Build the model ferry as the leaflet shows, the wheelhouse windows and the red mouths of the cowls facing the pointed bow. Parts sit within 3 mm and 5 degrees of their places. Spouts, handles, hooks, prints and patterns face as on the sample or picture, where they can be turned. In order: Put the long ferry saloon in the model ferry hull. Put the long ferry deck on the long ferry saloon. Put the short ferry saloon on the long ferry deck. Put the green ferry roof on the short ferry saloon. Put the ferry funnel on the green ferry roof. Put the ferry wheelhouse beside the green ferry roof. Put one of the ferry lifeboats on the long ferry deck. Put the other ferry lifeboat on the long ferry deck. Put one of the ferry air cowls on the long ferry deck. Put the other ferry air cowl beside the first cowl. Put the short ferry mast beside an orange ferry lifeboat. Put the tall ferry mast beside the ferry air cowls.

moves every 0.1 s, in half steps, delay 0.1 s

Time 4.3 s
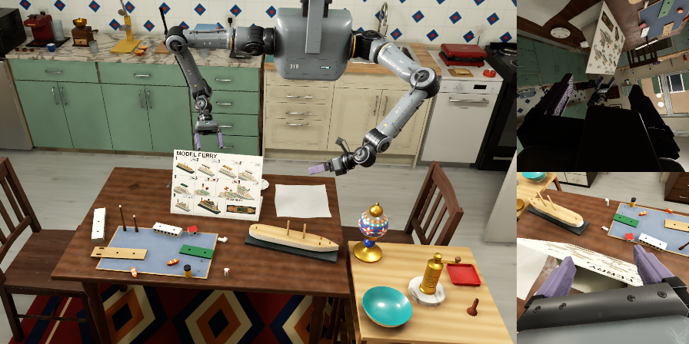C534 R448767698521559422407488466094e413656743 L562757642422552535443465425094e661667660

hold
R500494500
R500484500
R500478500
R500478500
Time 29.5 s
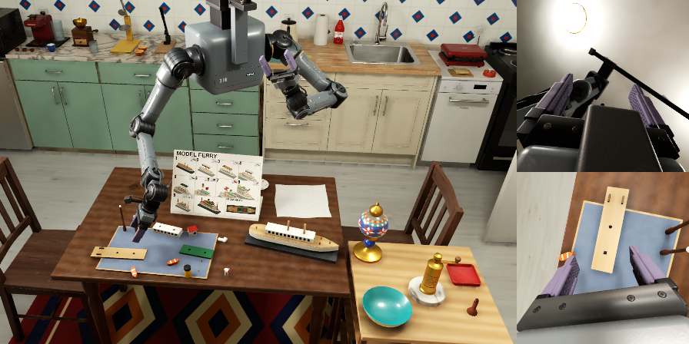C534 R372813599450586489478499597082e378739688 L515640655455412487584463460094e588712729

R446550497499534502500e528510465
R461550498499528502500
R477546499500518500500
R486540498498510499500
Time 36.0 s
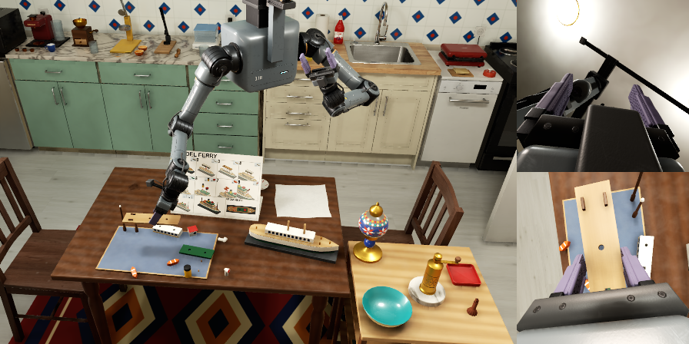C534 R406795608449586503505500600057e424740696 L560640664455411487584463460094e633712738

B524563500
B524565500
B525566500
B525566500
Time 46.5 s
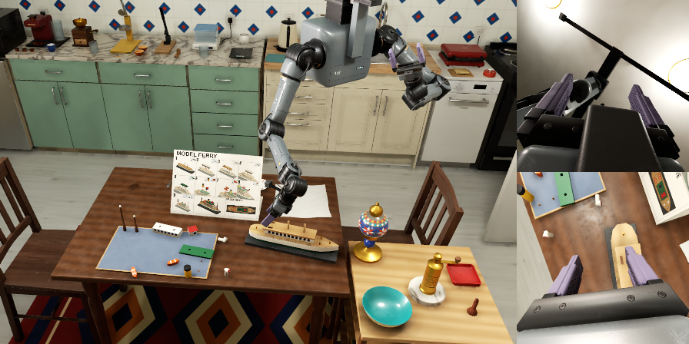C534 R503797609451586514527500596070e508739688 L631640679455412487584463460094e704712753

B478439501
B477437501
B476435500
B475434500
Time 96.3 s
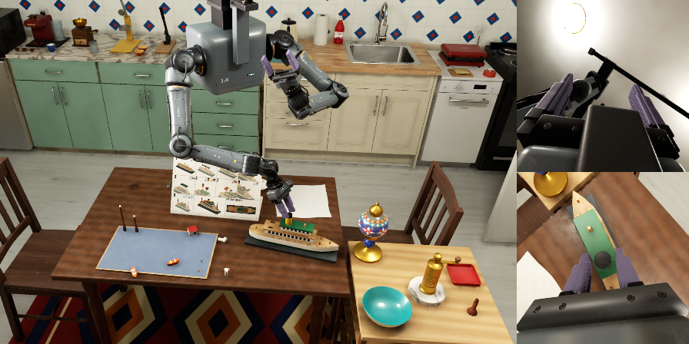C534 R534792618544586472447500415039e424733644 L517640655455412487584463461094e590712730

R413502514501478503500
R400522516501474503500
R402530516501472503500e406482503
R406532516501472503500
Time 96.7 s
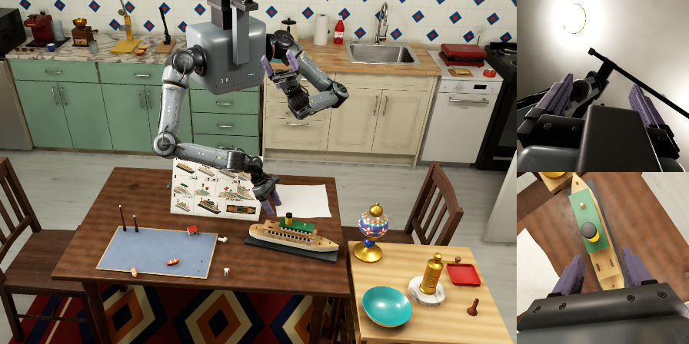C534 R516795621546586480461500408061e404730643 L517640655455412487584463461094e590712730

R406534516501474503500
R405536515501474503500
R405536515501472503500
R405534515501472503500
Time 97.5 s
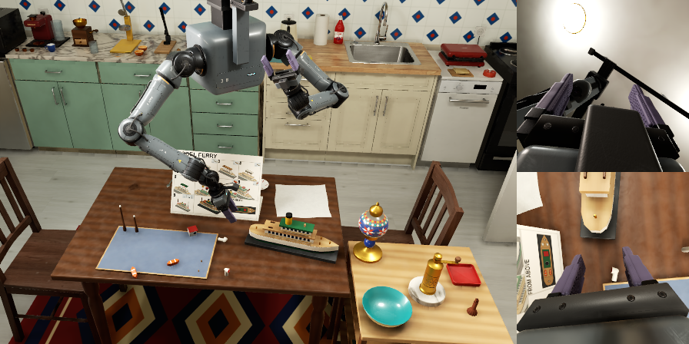C534 R474810627547588501501500400061e374714645 L517640655455412487584463461094e590712730

R405534515501472503500
R407534514501474503500
R412532511499476502500
R420530514499478502500
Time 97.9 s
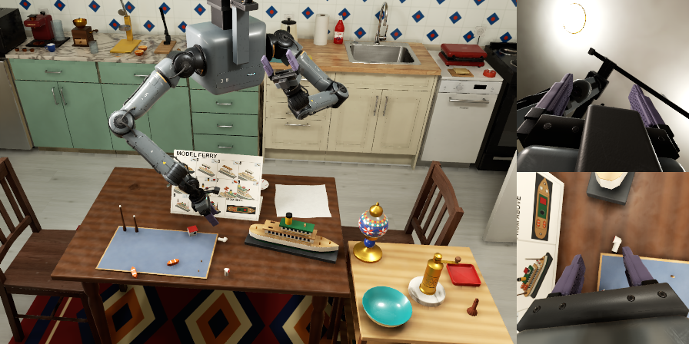C534 R453817631544589510521500402061e367707646 L517640655455412487584463461094e590712730

R431528511499480502500
R442526509499484502500
R449524507499488502500
R458520505500492500500
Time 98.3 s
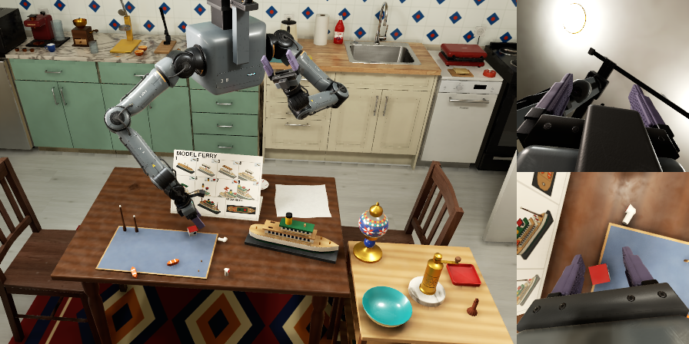C534 R438823633541590515535500406061e365705647 L517640655455412487584463461094e590712730

R469518505500494500500
R482516505
R491512501
R496508501
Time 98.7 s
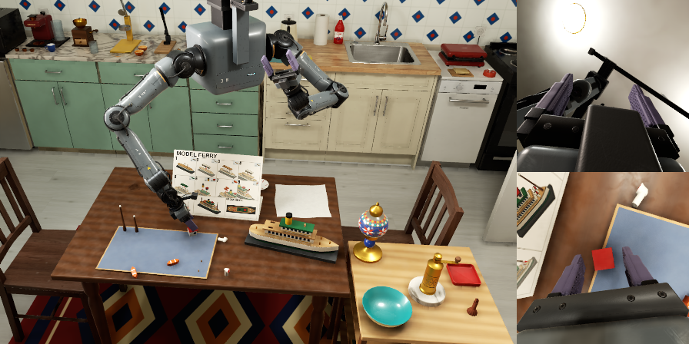C534 R432827634541590517538500408061e365705648 L517640655455412487584463461094e590712730

hold
R500500500
hold
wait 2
R500514500
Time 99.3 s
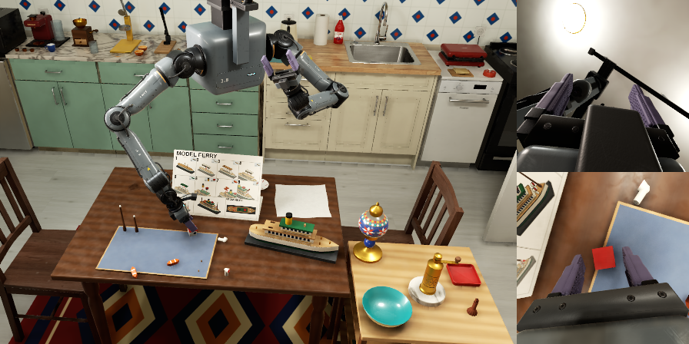C534 R432828634541590517538500408061e365706648 L517640655455411487584463461094e590712730

R498528499
R500532500502502501500
R500528500
R500522500
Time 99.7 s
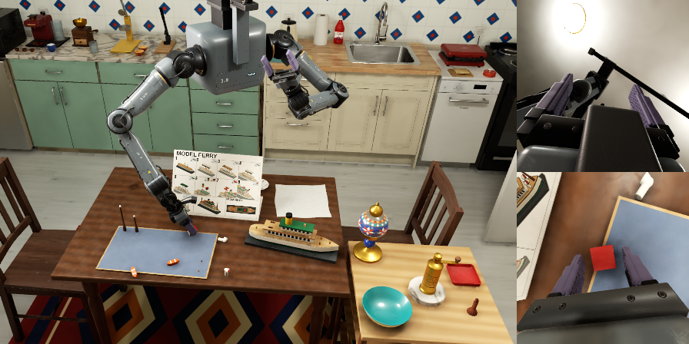C534 R432833633541590517538501407061e368710648 L517640655455411487584463461094e590712730

R500514500
R500506500
R500502500
hold
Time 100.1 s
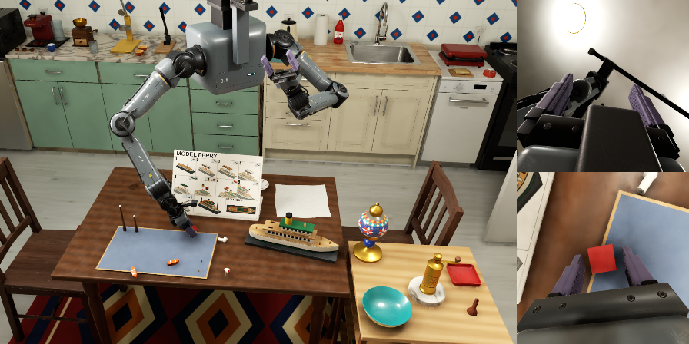C534 R432836634541590517538501407061e369712648 L517640655455411487584463461094e590712730

hold
R500500500500500500460
R500500500500500500460
R500500500500500500460
hold
R500500500500500500460
R500500500500500500460
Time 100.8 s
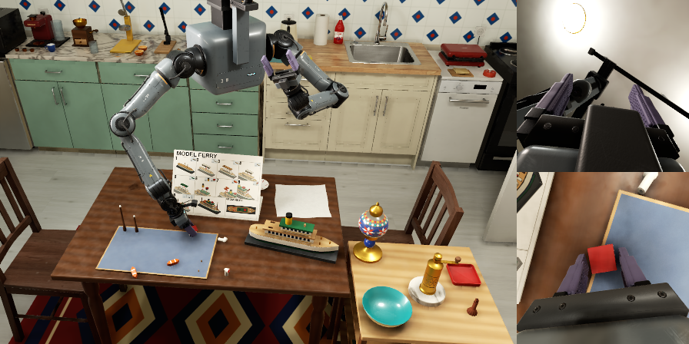C534 R432836634541590517538501407038e369712649 L517640655455411487584463461094e590712730

R500500500500500500490
R500500500500500500490
R500500500500500500490
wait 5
R500482500
R500464500
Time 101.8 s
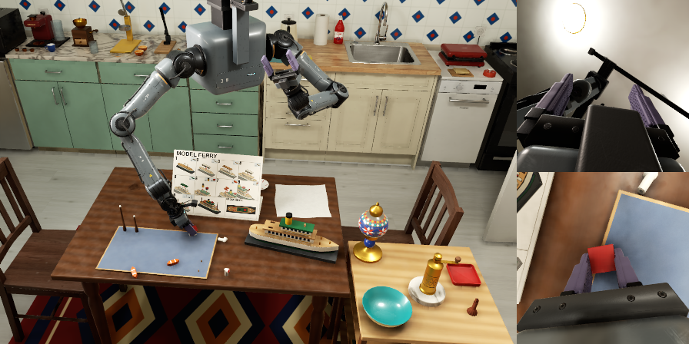C534 R432834634541590517538501407037e368711648 L517640655455412487584463461094e590712730

R499444497
R502426501
R503410499
R505400497
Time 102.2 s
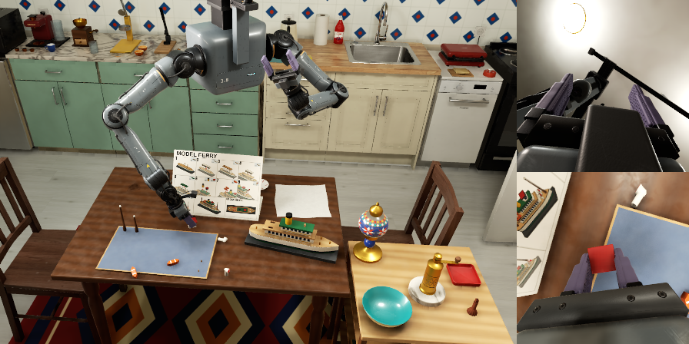C534 R432816633540590517537501407037e361699647 L517640655455412487584463461094e590712730

R509396497500500500500
R516398497500504500500
R529402495501510498500
R545412492501512498500
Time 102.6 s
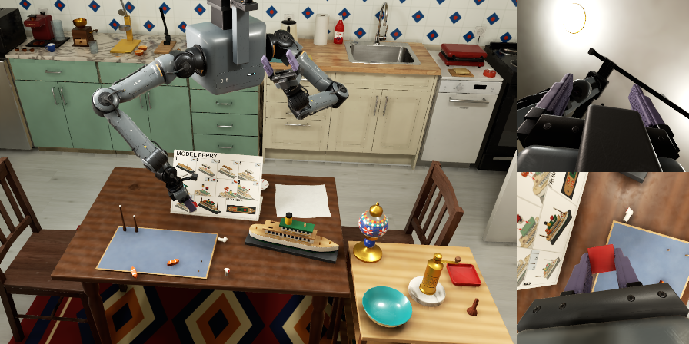C534 R437793632541590514533500406037e356683645 L517640655455411487584463461094e590712730

R571446489500514500500
R594478484500516500500
R607494482500516500500
R605500482500516500500
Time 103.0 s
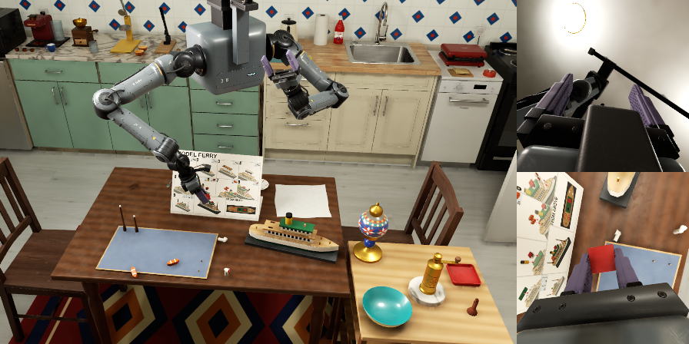C534 R454788629542590510523500403037e362691642 L517640655455411487584463461094e590712730

R603500481500516500500
R603500481500516500500
R605500482500516500500
R604502484500516500500
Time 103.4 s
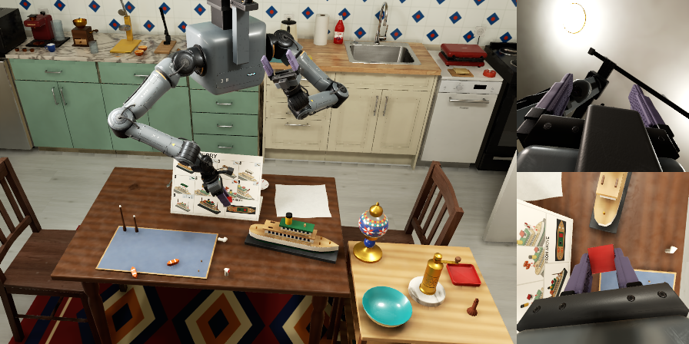C534 R478788625544590505510501401037e377708638 L517640655456411487584463461094e590712730

R602500483500516500500
R603500481500516500500
R603500481500516500500
R603500481498516499500
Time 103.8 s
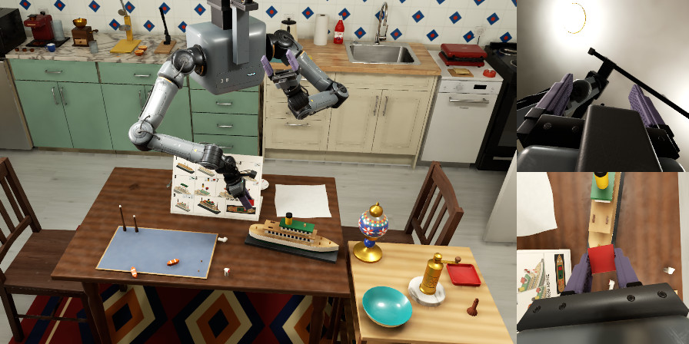C534 R501789621544590500498501400037e397718634 L517640655456411487584464461094e590712730

R603500481498516499500
R603498481500516500500
R603498481500514500500
R602500483498514499500
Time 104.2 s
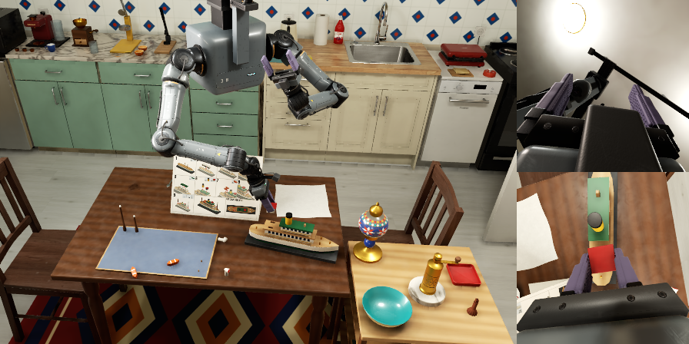C534 R524789617543590495487501401037e420722632 L517640655456411487584463461094e590712730

R600500484498516499500
R594500484500516500500e595500512
R583506483500514500500
R571514488500510500500
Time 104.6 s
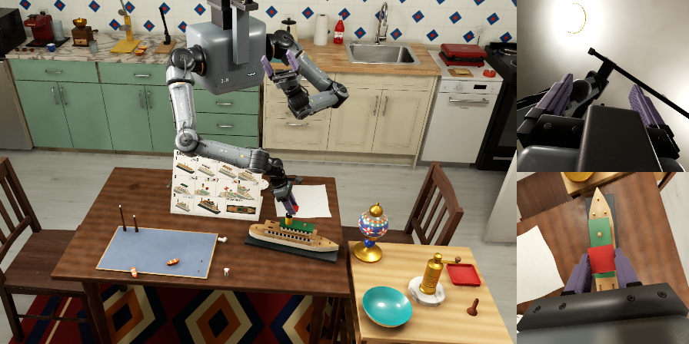C534 R545789614542590490476501403037e441722635 L517640655455411487584463461094e590713730

R554528490498506499500
R533540494498504499500
R518542497
R507536498
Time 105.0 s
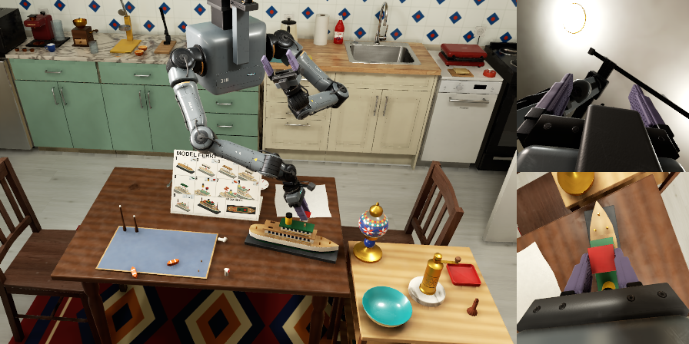C534 R553797613542590488472500404037e451721638 L517640655455411487584463461094e590713730

R503526499
R500518500
hold
R498502499
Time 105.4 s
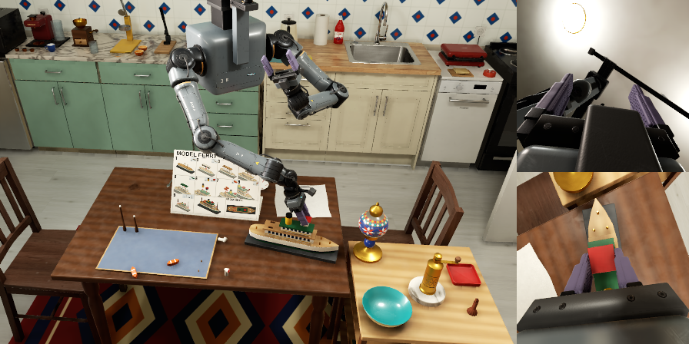C534 R554801612542590488472500404037e453721639 L517640655455411487584463461094e590713730

hold
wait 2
R499502502
R501504504501500498500
R501508504
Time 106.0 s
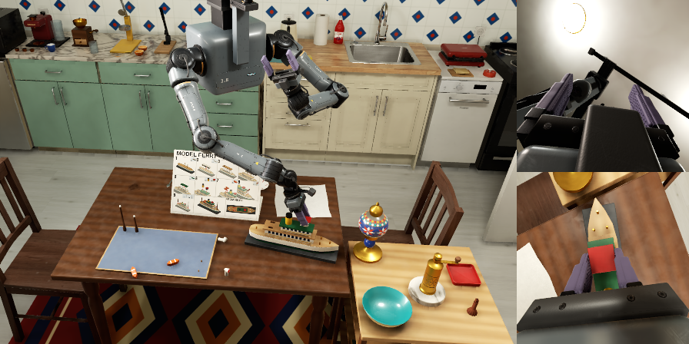C534 R554801613543590488472501404037e452722639 L517640655455412487584463461094e590712730

R499510502
R500510500
R500510500
R500510500
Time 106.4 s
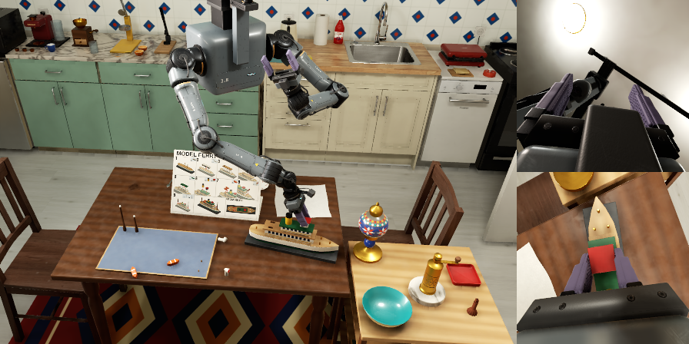C534 R554804613543590488472501404037e452722640 L517640655455411487584463461094e590712730

R500510500
R500510500
R500510500
R500510500
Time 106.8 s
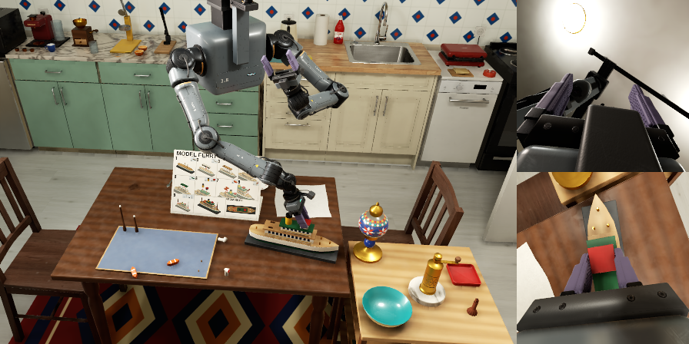C534 R554805613543590488472501404037e453722640 L517640655455411487584463461094e590712730

R500500500
hold
hold
hold
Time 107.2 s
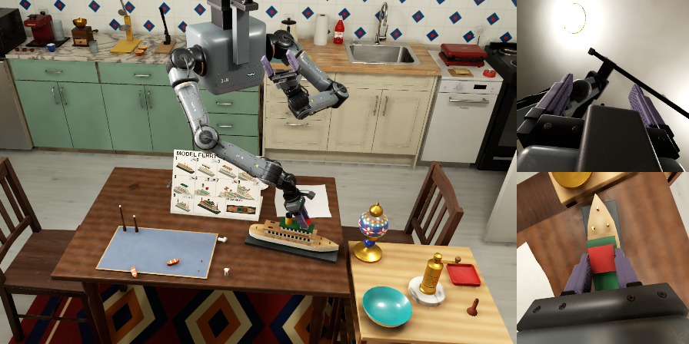C534 R554805613543590488472501404037e453722640 L517640655455411487584463461094e590713730

hold
hold
R500500500500500500513
hold
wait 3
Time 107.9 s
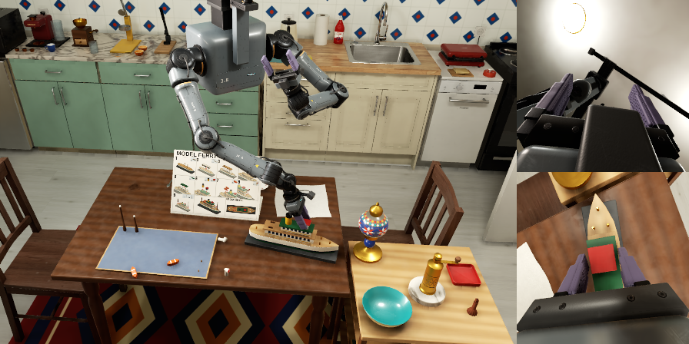C534 R554805613543590488472501404050e453722640 L517640655455411487584463461094e590713730

hold
R500480500
R498458499500502500500
R487436494500510500500
R469428492500522500492
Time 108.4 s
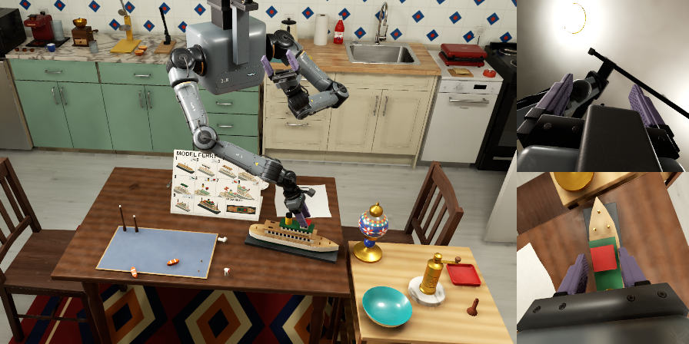C534 R553799613543590488471501404050e449721637 L517640655455412487584463461094e590712730

R438444484500538500500
R409470477500548500500
R394498476500550500500e410532511
R390516475498552499500
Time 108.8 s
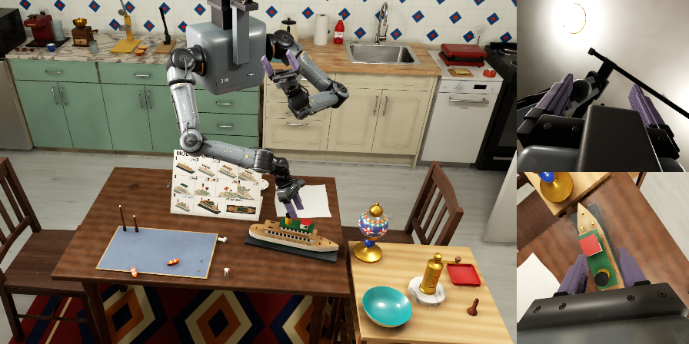C534 R538788609538589475444501417050e432726637 L517640655455412487584463461094e590712730

R392526475498552499500
R392528475500552500500
R392528475500552500500
R392528475498552499500
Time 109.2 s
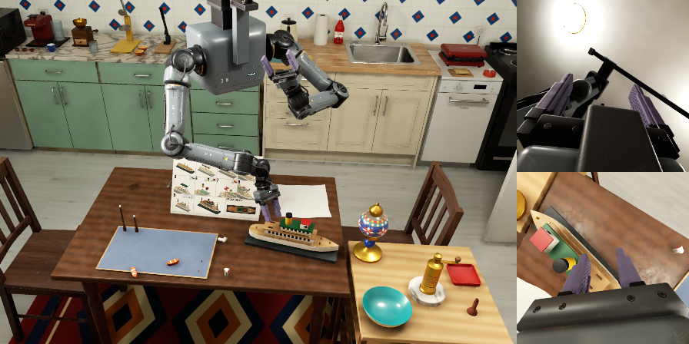C534 R514794603525589462416501446042e415730641 L517640655455412487584463461094e590712730

R392528477497552501500
R392528477497552501500e443510528
R394528478498552499500
R391528479500552500500
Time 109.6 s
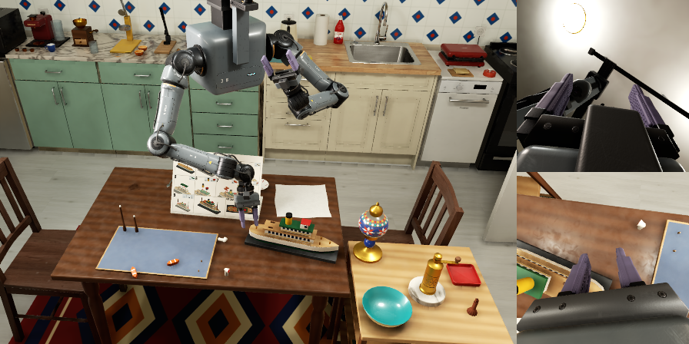C534 R490800598508588454402500483042e402732646 L517640655455412487584463461094e590712730

R391526479499550502500
R391528479497550501500
R392528482497552501500
R392526482499552502500
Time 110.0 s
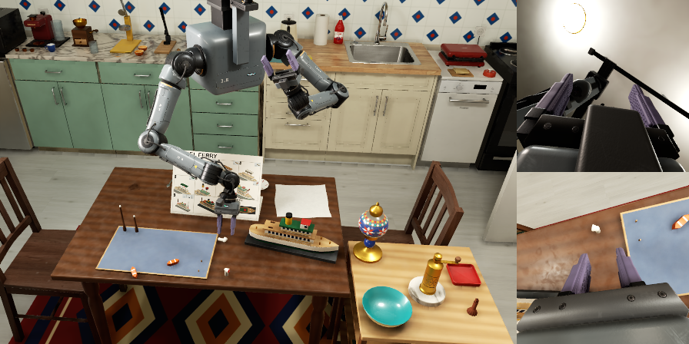C534 R466806593490588453402500522042e393733652 L517640655455412487584463461094e590712730

R392526482499550502500
R392528482497550501500
R396530485497550501500
R401532487499548502500
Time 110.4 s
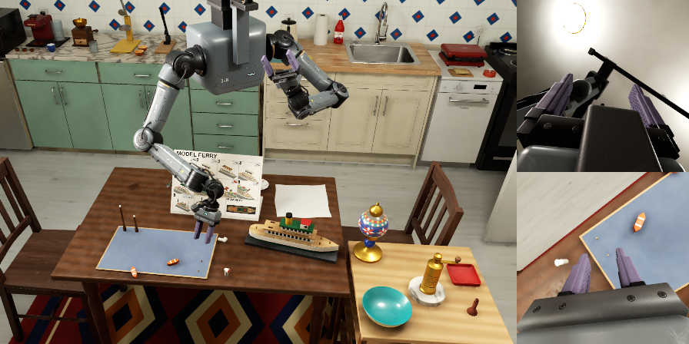C534 R442812589472587460419500558042e388734658 L517640655455412487584463461094e590712730

R413534489499544502500
R426536488499540502500
R440538491499534502500
R452540493499528502500
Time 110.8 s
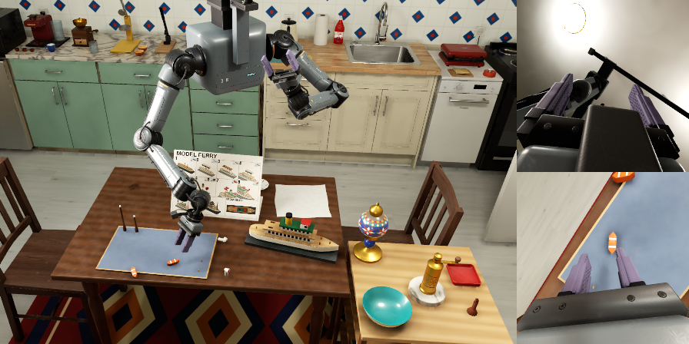C534 R422821586459587473444499583042e390736660 L517640655455411487584463461094e590712730

R464538495498522499500
R476536496498514499500
R487528500
R496518501
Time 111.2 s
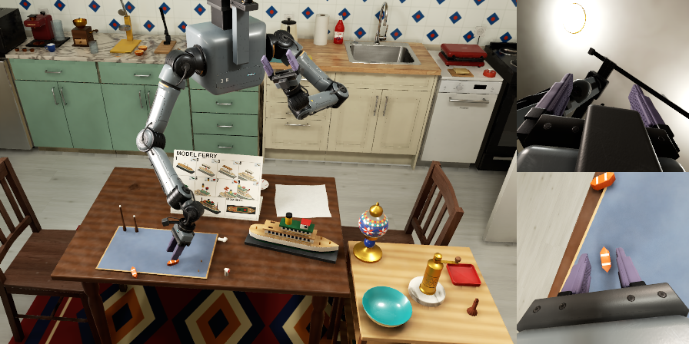C534 R416828586456587477454500589042e392736658 L517640655455411487584463461094e590713730

R498508499500500500500
R498504499
hold
hold
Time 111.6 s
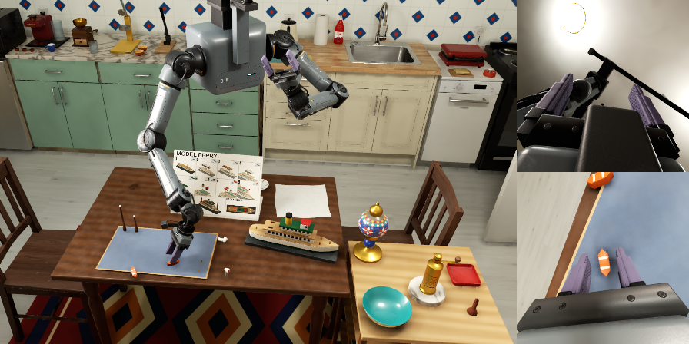C534 R415830585456587477454500589042e393736658 L517640655455411487584463461094e590713730

hold
R502512501
R503522499
R503524499
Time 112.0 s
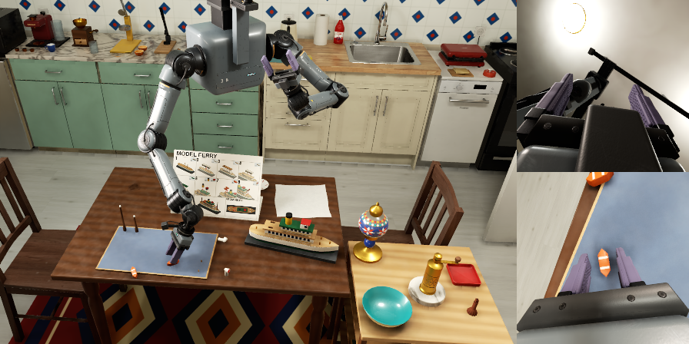C534 R416833585456587477454500589042e394736657 L517640655455411487584463461094e590713730

R501522498
R499518502
R500510500
R500504500
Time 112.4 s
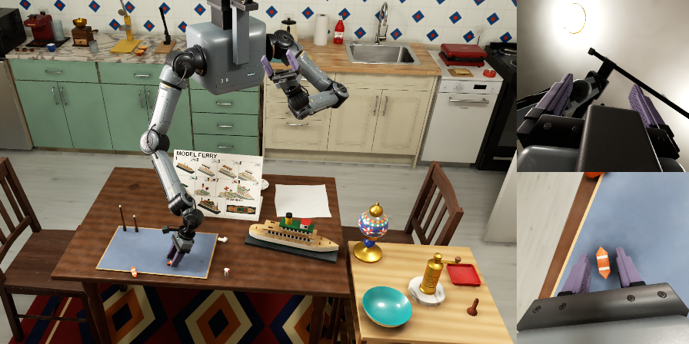C534 R416837585456587477454500589042e396736656 L517640655455411487584463461094e590713730

hold
hold
hold
R501500498500500500460
R501500498500500500460
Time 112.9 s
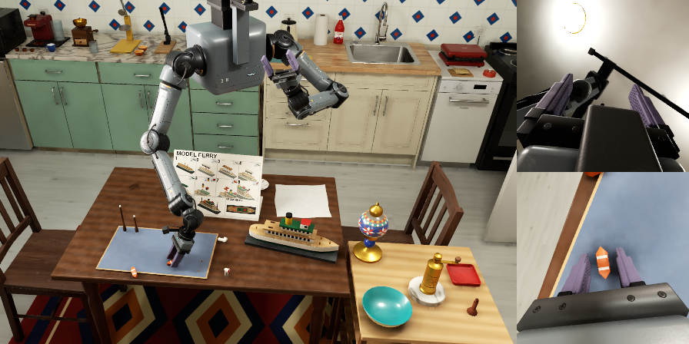C534 R416837585456587477454500589042e396736656 L517640655455411487584463461094e590713730

R500500500500500500460
hold
hold
R500500500500500500472
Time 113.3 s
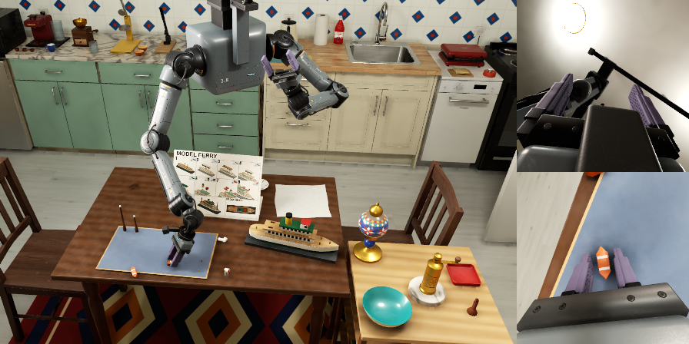C534 R416837585456587477454500589021e396736656 L517640655455411487584463461094e590713730

hold
hold
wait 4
R500480500
R500458500
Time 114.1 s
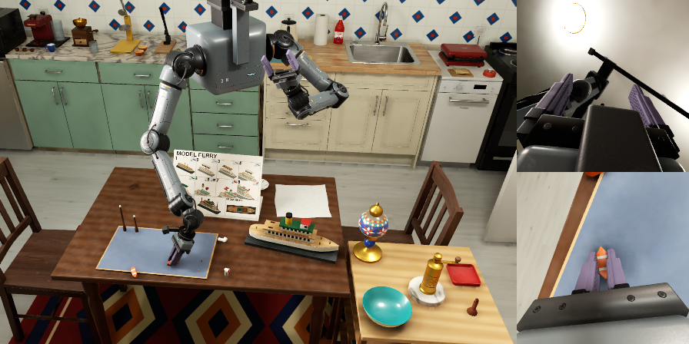C534 R416836585456587477454500589017e395736656 L517640655455412487584463461094e590713730

R502434501
R508414502500498500500
R519404506499488502500
R533408509501474503500
